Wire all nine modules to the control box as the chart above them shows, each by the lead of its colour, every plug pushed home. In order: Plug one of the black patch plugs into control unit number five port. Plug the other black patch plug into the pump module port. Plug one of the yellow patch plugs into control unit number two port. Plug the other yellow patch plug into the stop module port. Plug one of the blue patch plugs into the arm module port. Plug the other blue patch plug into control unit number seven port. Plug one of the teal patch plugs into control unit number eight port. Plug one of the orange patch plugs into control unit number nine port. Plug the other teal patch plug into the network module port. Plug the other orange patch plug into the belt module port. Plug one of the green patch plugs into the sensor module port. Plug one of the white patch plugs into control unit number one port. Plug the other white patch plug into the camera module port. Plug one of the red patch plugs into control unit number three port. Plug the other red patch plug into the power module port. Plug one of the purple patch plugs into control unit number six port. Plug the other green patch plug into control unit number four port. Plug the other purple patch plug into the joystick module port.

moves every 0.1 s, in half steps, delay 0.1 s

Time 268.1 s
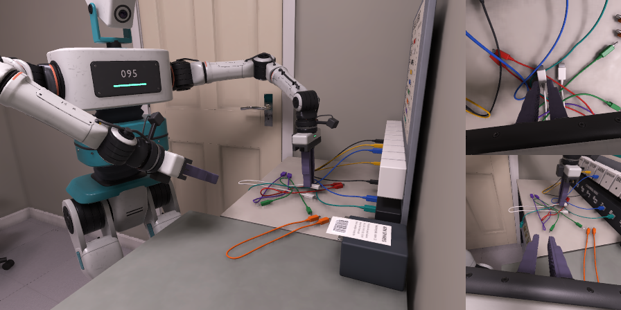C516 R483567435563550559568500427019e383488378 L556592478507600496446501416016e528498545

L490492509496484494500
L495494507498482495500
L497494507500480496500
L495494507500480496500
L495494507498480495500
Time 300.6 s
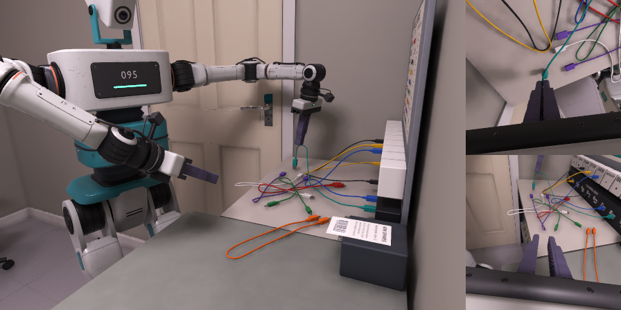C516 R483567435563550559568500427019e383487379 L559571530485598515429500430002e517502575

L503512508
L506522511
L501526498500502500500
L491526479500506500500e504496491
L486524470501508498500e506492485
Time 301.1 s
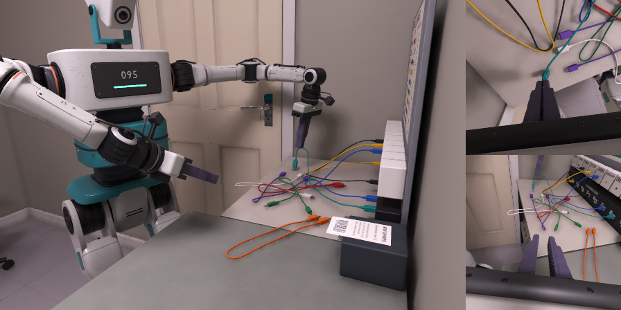C516 R483567435563550559568500427019e383487379 L559575531485598515429500430002e517502575

L487522473500510500500
L488520476501514503500
L488520478501516503500
L488520478502516501500
L490522478502516501500
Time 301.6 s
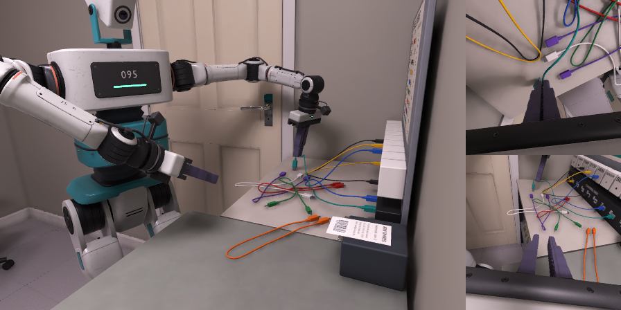C516 R483567435563550559568500427019e383487379 L556581523487597518420500440002e520501569

L491520481501518503500
L492518484501518503500
L493514486502516501500
L495510487500514500500
L496510490500514500500
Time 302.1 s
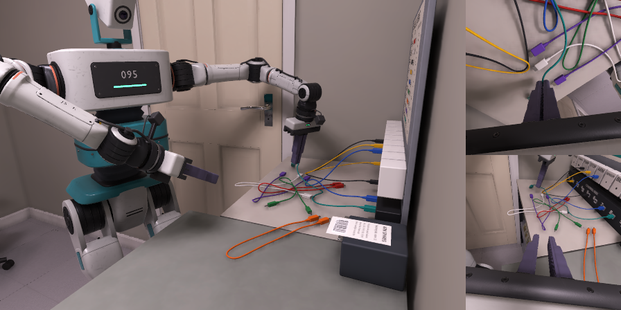C516 R483567435563550559568500427019e383487379 L553586519488597522412500453002e522501565

L497510492502514501500
L497510492502514501500
L495510491502514501500
L495510491502514501500
L498510490500514500500
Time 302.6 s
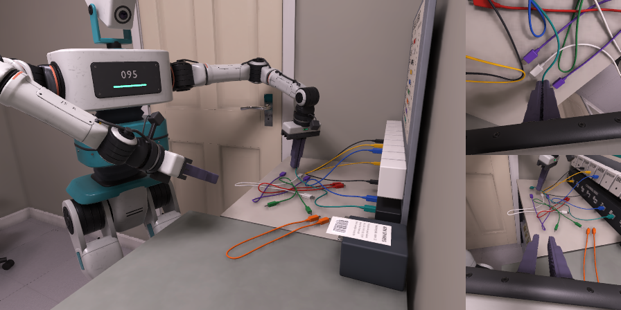C516 R483567435563550559568500427019e383487379 L552589516491597524406500465002e523502563

L498510490500514500500
L495510491502514501500
L494508493502514501500
L496508494500512500500
L498506495500508500500
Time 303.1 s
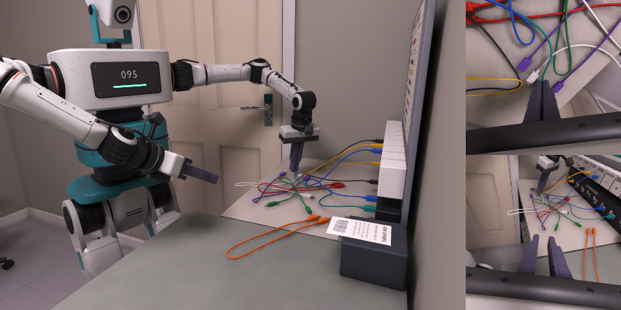C516 R483567435563550559568500427019e383487379 L551591514494596527402500478002e524502560

hold
hold
hold
L500498500500500500538
hold
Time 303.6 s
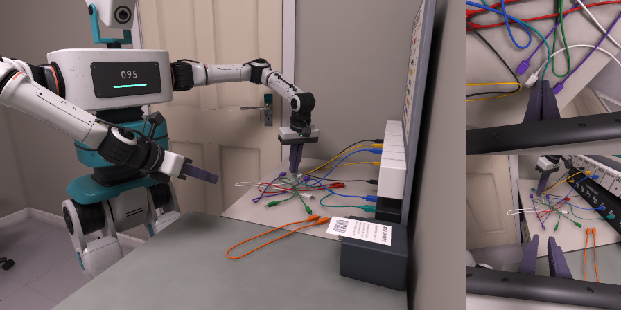C516 R483567435563550559568500427019e383487379 L551592513495596527402500482002e524502560

L500500500
hold
hold
hold
hold
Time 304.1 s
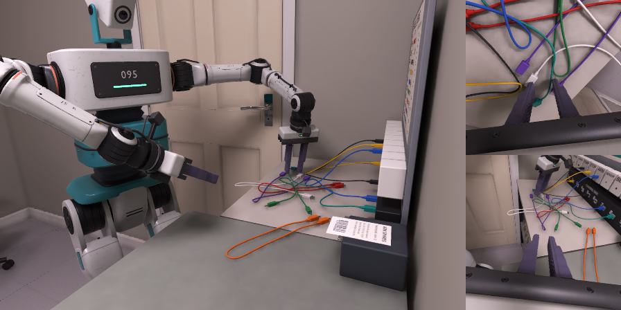C516 R483567435563550559568500427019e383487379 L551592513495596527402500482040e524502560

hold
L500488500498498499500
L501464498494496498500
L499450497492496499500
L498450499492496499500
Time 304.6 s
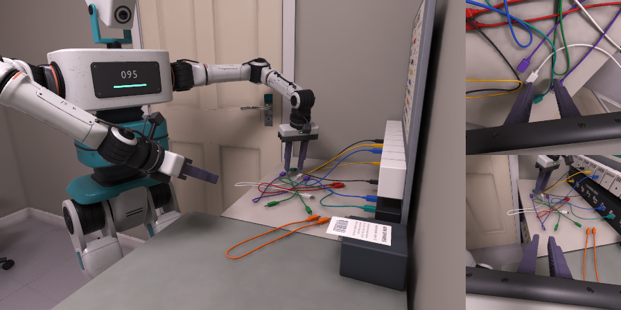C516 R483567435563550559568500427019e383487379 L551588513495597525402500480040e523502562

L500462500494498500500
hold
L500498500
hold
hold
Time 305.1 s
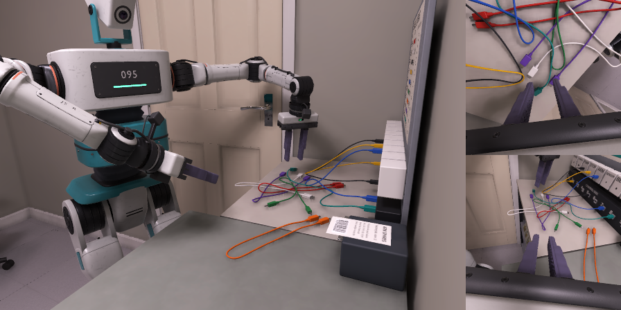C516 R483567435563550559568500427019e383487379 L551581513495598520402500479040e522501566

L496500490500488500500
L490500478499478497497e507494483
L487500469499472497500e508492482
L484500465499468497500e508494480
L483500463497464497500e508498480
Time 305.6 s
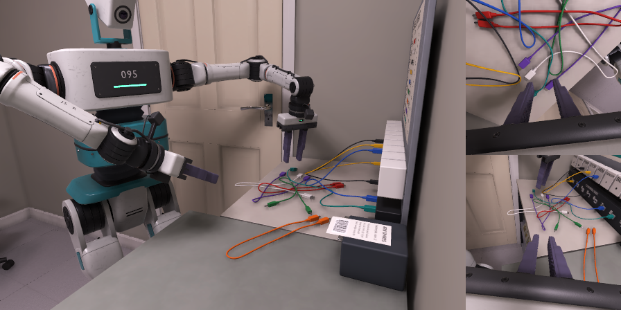C516 R483567435564550559568500427019e383487379 L549581509494598519406501465037e523500563

L482500460497464497500e506494481
L481500462498464499500
L483498463498464499496
L483498463499464497500
L483500463497464497500
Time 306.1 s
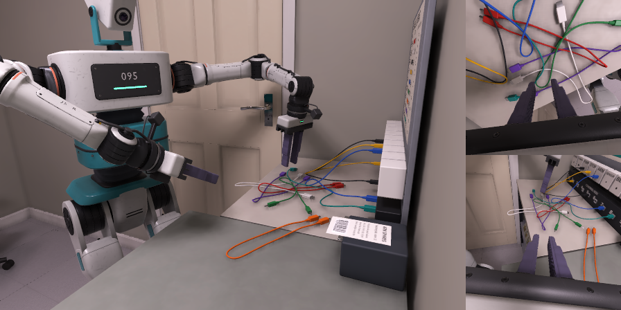C516 R483567435563550559568500427019e383487379 L544580498490598515424502435033e525499557

L483500463497464497500
L483500463499466497497
L484500461498466499500
L484500461496464498500
L483500463497464497500
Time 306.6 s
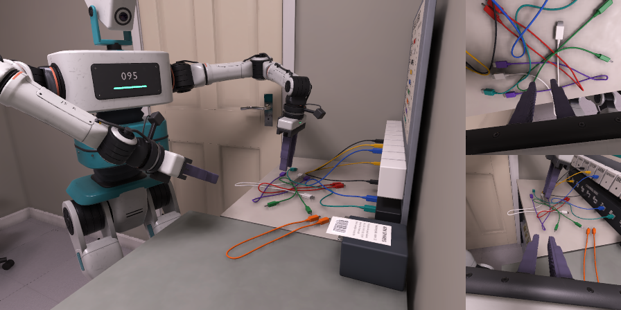C516 R483567435563550559568500427019e383487379 L539580488488599510450503413030e526498552

L483500463499464497497
L486500462499464497500
L486500462497464497500
L483500463497464497500
L483500463498464499497e503492482
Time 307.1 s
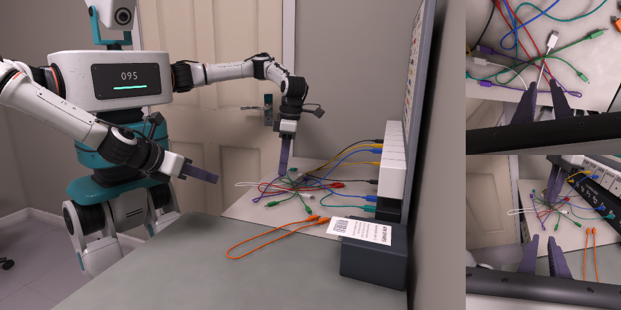C516 R483567435563550559568500427019e383487379 L534580477489599504483502401027e527498546

L486500462498464499500
L487500464497464497500
L488502471497466497500
L490504472499466497500
L485518459499466497500
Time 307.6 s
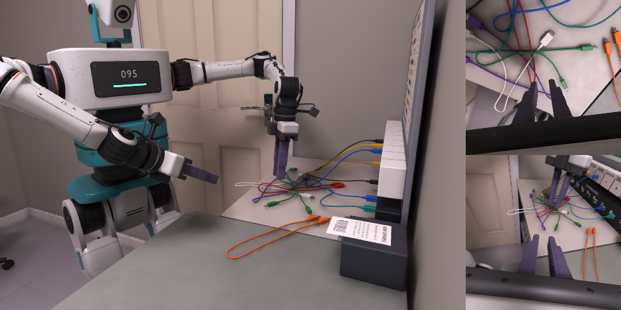C516 R483567435563550559568500427019e383487378 L530580468491600499518501402024e528497541

L478530443498468499500
L481536447500474500500e501506451
L486534462500480500500
L493518480
hold
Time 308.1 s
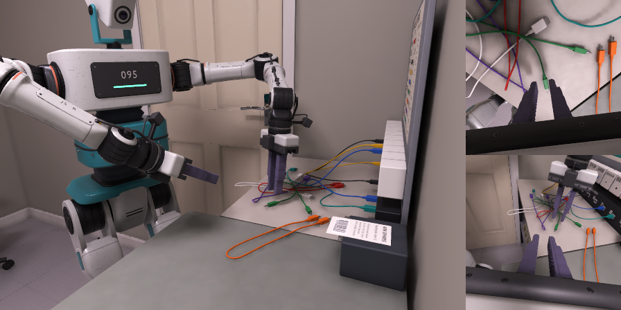C516 R483567435563550559568500427019e383487379 L526588455492600497544501410024e528499529

L500500500498500499500
L500500500
hold
L500502500
L498516499
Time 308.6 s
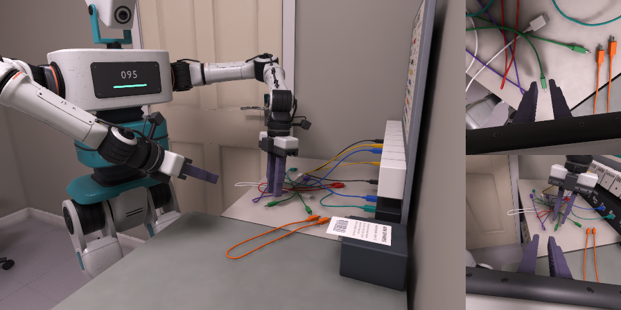C516 R483567435563550559568500427019e383487379 L525589455492600496545500411024e528499529

L494532498500498500500
L495538496
L495532496500498500500
L496518498500498500500
L500506500
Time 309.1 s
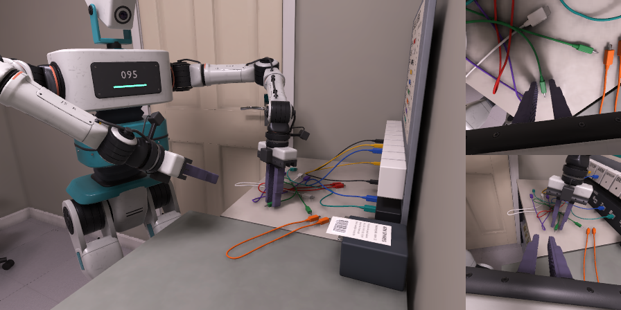C516 R483567435563550559568500427019e383487379 L524597454492600496546500411024e528503527

hold
L500500500500500500476
hold
hold
hold
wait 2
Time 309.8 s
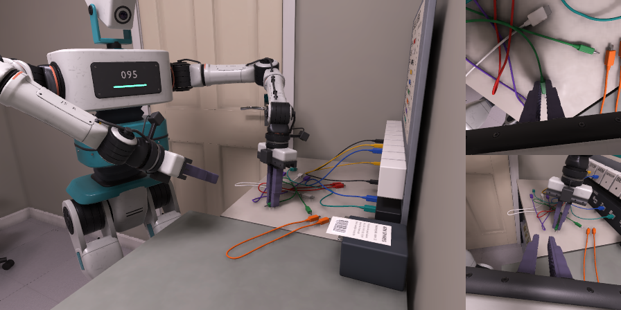C516 R483567435563550559568500427019e383487379 L524597454492600496546500411010e528503527

hold
hold
L491478496499498502500
L483456495498496504500
L481446494498494506500e500476511
L476448494497492507500e499472513
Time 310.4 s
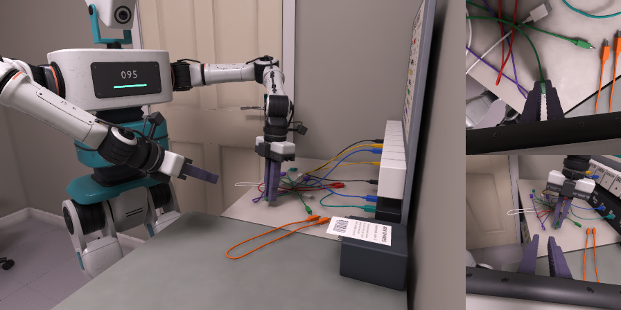C516 R483567435563550559568500427019e383487379 L522591453491599495548500412010e529501528

L469450496496488505500e499478513
L460454498498482506500
L451460503498474506500
L446470510498470506500
L447486517497468503500
